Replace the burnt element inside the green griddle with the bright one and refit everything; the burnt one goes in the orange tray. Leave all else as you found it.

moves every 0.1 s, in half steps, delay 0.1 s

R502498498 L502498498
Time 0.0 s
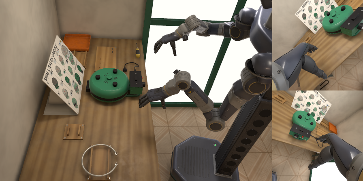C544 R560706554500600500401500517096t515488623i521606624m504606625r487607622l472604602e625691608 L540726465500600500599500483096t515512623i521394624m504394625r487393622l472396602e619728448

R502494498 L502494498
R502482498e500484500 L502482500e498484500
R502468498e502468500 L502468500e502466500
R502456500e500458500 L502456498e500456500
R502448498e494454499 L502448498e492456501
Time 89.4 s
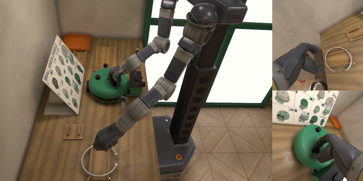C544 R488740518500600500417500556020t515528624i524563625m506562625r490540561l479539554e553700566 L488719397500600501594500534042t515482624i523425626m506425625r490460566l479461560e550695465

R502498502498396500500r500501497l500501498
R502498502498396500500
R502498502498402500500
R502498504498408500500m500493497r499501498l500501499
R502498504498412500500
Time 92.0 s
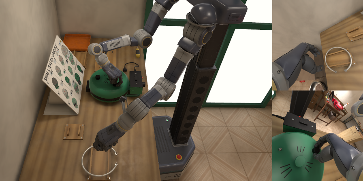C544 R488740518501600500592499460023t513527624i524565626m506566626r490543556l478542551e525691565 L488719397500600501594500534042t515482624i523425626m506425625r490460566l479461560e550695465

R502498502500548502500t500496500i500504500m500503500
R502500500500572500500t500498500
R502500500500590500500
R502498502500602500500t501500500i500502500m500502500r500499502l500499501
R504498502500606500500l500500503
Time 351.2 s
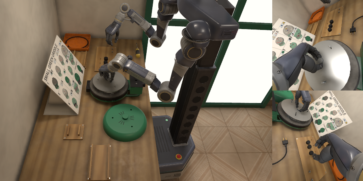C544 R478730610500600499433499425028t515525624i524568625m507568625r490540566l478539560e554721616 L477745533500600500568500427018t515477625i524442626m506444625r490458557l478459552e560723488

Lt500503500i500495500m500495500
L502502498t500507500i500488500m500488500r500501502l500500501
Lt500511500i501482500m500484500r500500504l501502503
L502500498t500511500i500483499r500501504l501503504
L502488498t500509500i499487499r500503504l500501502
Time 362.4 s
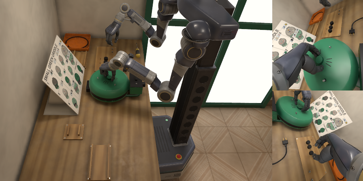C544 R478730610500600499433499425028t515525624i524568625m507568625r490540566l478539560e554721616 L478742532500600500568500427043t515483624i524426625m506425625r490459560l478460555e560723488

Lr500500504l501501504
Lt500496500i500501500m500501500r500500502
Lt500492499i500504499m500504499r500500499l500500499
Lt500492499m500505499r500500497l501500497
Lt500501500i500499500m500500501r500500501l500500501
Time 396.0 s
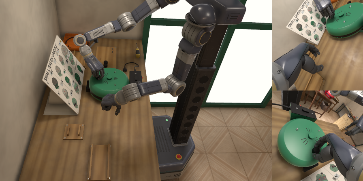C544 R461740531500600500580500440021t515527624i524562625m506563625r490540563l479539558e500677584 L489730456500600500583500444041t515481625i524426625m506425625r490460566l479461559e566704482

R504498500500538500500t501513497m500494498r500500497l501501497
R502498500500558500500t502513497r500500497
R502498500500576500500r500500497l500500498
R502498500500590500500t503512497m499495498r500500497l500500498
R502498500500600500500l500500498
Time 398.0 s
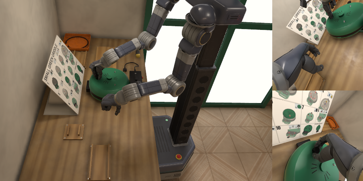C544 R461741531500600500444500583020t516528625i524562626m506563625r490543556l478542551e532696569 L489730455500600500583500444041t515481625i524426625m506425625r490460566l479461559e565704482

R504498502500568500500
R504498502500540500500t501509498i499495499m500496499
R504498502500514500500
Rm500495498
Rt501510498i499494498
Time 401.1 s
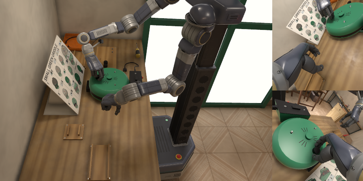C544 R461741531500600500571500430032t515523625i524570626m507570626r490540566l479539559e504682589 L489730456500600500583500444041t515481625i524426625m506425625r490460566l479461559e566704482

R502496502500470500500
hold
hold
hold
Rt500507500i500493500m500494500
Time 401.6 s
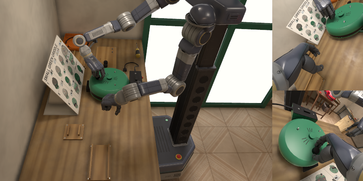C544 R461740531500600500584500445032t515523625i524570626m507570626r490540566l479539559e499675582 L489730456500600500583500444041t515481625i524426625m506425625r490460566l479461559e566704482

hold
R502498500500502500500t500506499i500493499m500494499
Rt500501499i500493499m500494499
R504498502500502500500t500505499i500496499m500498499
R504498502500504502500t500510498i499495499m499497499r500500498l500500499
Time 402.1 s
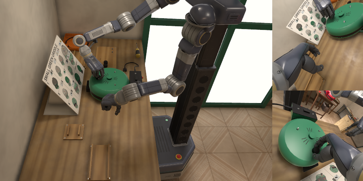C544 R461740531501600500583500444022t515526625i524563626m507563626r490540566l479539559e499675582 L489730456500600500583500444041t515481625i524426625m506425625r490460566l479461559e566704482

R502498502500506502500t501515496i499495498m499496498r500500497l500500497
R502498502500510500500t501515496i499494498m499495498r500500497
R502498502498524500500r500500497l501501498
R504498500498538500500t501513497i499493498m500494498r500500497l501501498
R504498500500558500500r500500497l501501498
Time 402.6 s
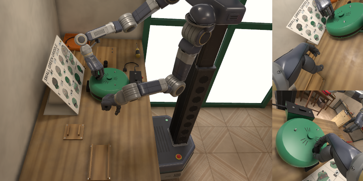C544 R461741531500600500574500433020t515529624i524563626m506564625r490540562l479540556e501678585 L489730456500600500583500444041t515481625i524426625m506425625r490460566l479461559e566704482

R502498500500576500500
R502498500500590500500t503513497r500500497l500500498e571560548
R502500500500600500500
R502500500500604500500i498494498r500501497l500500498
R502498500500604500500
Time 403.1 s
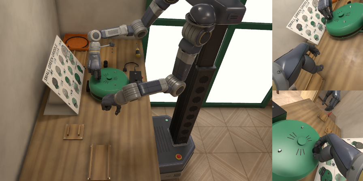C544 R461741531500600500492500400020t514528625i524562626m506564625r490540558l479541553e524697598 L489730456500600500583500444041t515481625i524426625m506425625r490460566l479461559e566704482

R502498500500602500500
R502498500500600500500i499493498r499501499l500501499
R502498500500600500500e562518471
R502498500500600500500e549512457
R502498500502600500500r500502499e527506455
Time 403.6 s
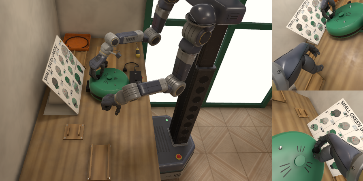C544 R461741531500600499418500442020t515529625i524563626m506564626r490542557l478542551e541704594 L489730456500600500583500444041t515481625i524426625m506425625r490460566l479461559e566704482

R502500500502600500500e501498454
R502500500502602500500
R502500500502604500500
R502500502502606500500
R502498502500606500500
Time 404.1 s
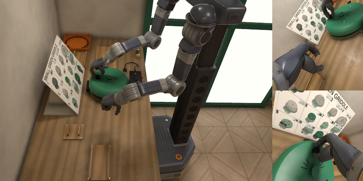C544 R461741531500600500406500535020t515529625i524563626m506564626r490543556l478542551e541702582 L489730456500600500583500444041t515481625i524426625m506425625r490460566l479461559e565704482

R502498502500606500500
R502498502500606500500
R502498502500590500500
R504498502500566500500
R504498502500538500500
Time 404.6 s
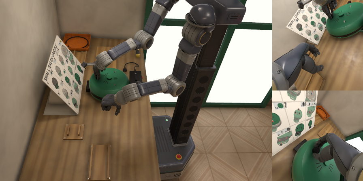C544 R461741531500600501477499597020t515529625i524563626m506564626r490543556l478542551e525688558 L489730455500600500583500444041t515481625i524426625m506425625r490460566l479461559e566704482

R504498502500514500500
hold
hold
Rt502511497m500495498
R502498502498494500500t501505499i499497499m500498499
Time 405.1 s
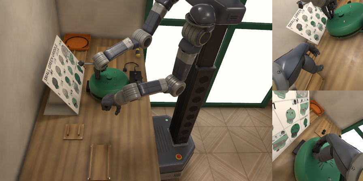C544 R461741531500600501484499599020t516529625i524563626m506564626r490543556l478542551e523686557 L489730455500600500583500444041t515481625i524426625m506425625r490460566l479461559e566704482

R502498502498484500500t500499500i500501500m500501500
R502498502500472500500t500498500i500502500m500502500
R502498502500450500500t499497500i500502500m500503500
R502500502500426500500t499496500i500503500m500504500
R502500502500406500500i500505500m500504500r500499502l500499502
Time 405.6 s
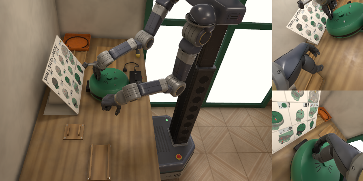C544 R461741531500600500454500589026t516526625i524566626m506567626r490543556l478542551e527691562 L489730455500600500583500444041t515481625i524426625m506425625r490460566l479461559e566704482

R502500502500396500500r500500504l501497503
R502500502500394500500i499502500r500499503l500498505
R502500502498394500500t500500499r500498506l500499503
R502498502498394500500r500498505l500500502
R502498502500396502500r500500503l501500502e528512554
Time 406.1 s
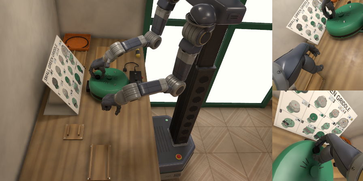C544 R461741531501600500401501510032t515523624i524570626m506570626r490541562l478539556e541703582 L489730456500600500583500444041t515481625i524426625m506425625r490460566l479461559e566704482

R500498502500400502500r500500502e502504551
R500498502498402500500r500500502l500500502e481498546
R500500502498404500500l500500502
R500502504500406500500e451486525
R502500504500402500500
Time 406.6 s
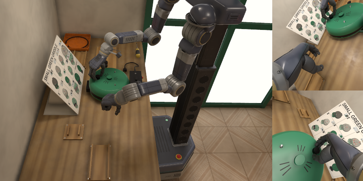C544 R461741531500600500434500425032t515523624i523570626m506570626r490541566l478539559e541704594 L489730456500600500583500444041t515481625i524426625m506425625r490460566l479461559e565704481

R502500504500398498500
R500500502500394498500
R500498504500392498500
R502496502498392498500
R502496502498392498500
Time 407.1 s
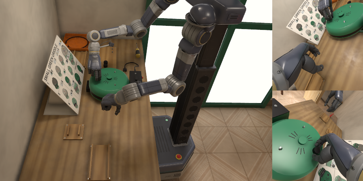C544 R461741531500600501527501404032t515523624i523570626m506570626r490541566l478539559e518694596 L489730456500600500583500444041t515481625i524426625m506425625r490460566l479461559e566704482

R502496502500402500500
R502496500500424500500
R502496500500450500500
R502496502500478500500
hold
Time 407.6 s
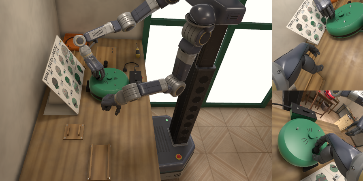C544 R461741531500600500584500445032t515523624i523570626m506570626r490541566l478539559e499675582 L489730455500600500583500444041t515481625i524426625m506425625r490460566l479461559e566704482

hold
hold
Rt500503501i500493500m500494500
hold
Rt500504500i500493499m500494499
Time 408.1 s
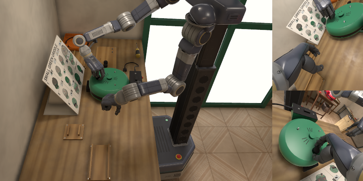C544 R461741531500600500584500445026t515525625i524565626m506566626r490541566l478539559e499675582 L489730456500600500583500444041t515481625i524426625m506425625r490460566l479461559e566704482

R504500500500502500500t500505500i500493500m500494500
R504500502500504500500t500501500i500498500m500494500
R502498502500504502500t500504499i500498499m500499499
R502500502500506502500t500509498i499497498m500498498r500500498l501500499
R502500502500510500500t501512497i499495498m500497497r500500497l501500497
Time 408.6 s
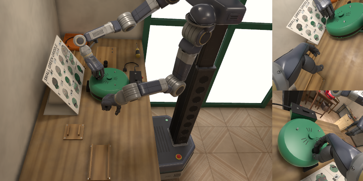C544 R461741531500600500582500442022t515527625i524563626m507563625r490541565l479539559e500676583 L489730456500600500583500444041t515481625i524426625m506425625r490460566l479461559e566704482

R502498502498522500500
R502498502498538500500i499494498m499494498r500500497l501500497
R502498502500558500500r500500497
R502498502500576500500t502511497i499493498l500500498
R502498502500590500500r500500497l500500498
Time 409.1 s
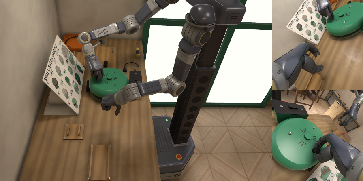C544 R461741531500600500548500412020t515528624i524562625m506563625r490540561l479539555e509687593 L489730456500600500583500444041t515481625i524426625m506425625r490460566l479461559e566704482

R502498502500600500500l500501498e586562538
R504498500500604500500r500501497l500501498
R504498500500604500500m500493497
R504498502500602500500
R504498500500602500500r499501499l500501499
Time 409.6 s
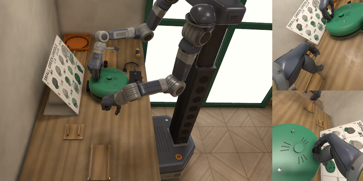C544 R461741531500600500463500407020t515528624i524563625m506564625r490541557l479540552e530700598 L489730456500600500583500444041t515481625i524426625m506425625r490460566l479461559e566704482

R502498500502600500500e562518471
R504498500502598500500e547510459
R504498500502600500500m500493498r500501499l500501499e527504455
R504500500502600500500
R504500500502602500500e477492453
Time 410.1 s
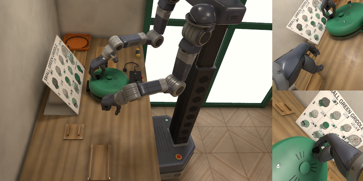C544 R461741531500600499403500477020t515528624i524563626m506564625r490542556l478542551e545704589 L489730455500600500583500444041t515481625i524426625m506425625r490460566l479461559e566704482

R504500500502604500500
R504500500502606500500
R504498500500606500500
R504498500500604498500
R502498500500604498500
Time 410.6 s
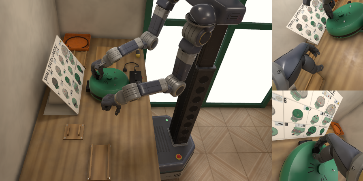C544 R461741531500600500436500577020t516528624i524563625m507563625r490543556l478542550e532696569 L489730455500600500583500444041t515481625i524426625m506425625r490460566l479461559e566704482

R504498500500590500500
R504498500500566500500
R504498500500538500500
R504498500500514500500
hold
